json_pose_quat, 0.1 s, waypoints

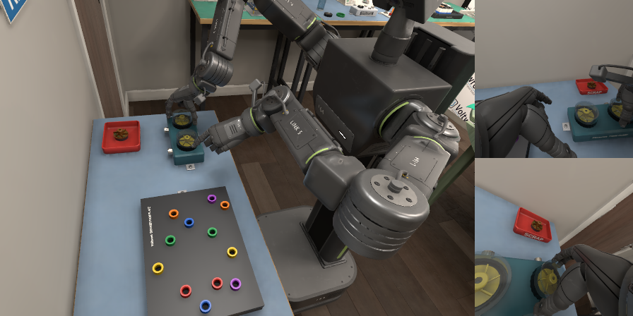R 513 -179 63, -2 0 -100, 79 -62 -1, 71, tips 12 -3 104, 20 81 106, 5 81 106, -9 35 51, -18 33 47. L 464 -4 119, 15 -55 -82, -96 -27 0, 61, tips 13 10 103, 12 -89 104, 5 -37 62, -8 -34 55, -18 -33 50. Base. Camera 613 518 582, -28 -67 -69, -95 29 11
{"right": {"position": [0.513, -0.179, 0.063], "rotation": [0.003, -0.899, -0.438, 0.008], "gripper": 0.071, "thumb": [0.012, -0.003, 0.104], "index": [0.020, 0.081, 0.106], "middle": [0.005, 0.081, 0.106], "ring": [-0.009, 0.035, 0.051], "little": [-0.018, 0.033, 0.047]}, "left": {"position": [0.464, -0.004, 0.119], "rotation": [0.181, 0.760, -0.577, 0.238], "gripper": 0.061, "thumb": [0.013, 0.010, 0.103], "index": [0.012, -0.089, 0.104], "middle": [0.005, -0.037, 0.062], "ring": [-0.008, -0.034, 0.055], "little": [-0.018, -0.033, 0.050]}, "base": [0.000, 0.000, 0.000]}

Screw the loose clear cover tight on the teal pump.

{"right": {"rotation": [0.002, -0.772, -0.636, 0.002], "gripper": 0.069, "thumb": [0.012, -0.002, 0.104], "index": [0.020, 0.080, 0.106], "middle": [0.005, 0.082, 0.106], "ring": [-0.009, 0.034, 0.055], "little": [-0.017, 0.033, 0.048]}, "left": {"position": [0.465, -0.003, 0.119], "rotation": [0.181, 0.761, -0.576, 0.237], "gripper": 0.060, "thumb": [0.013, 0.011, 0.103]}}
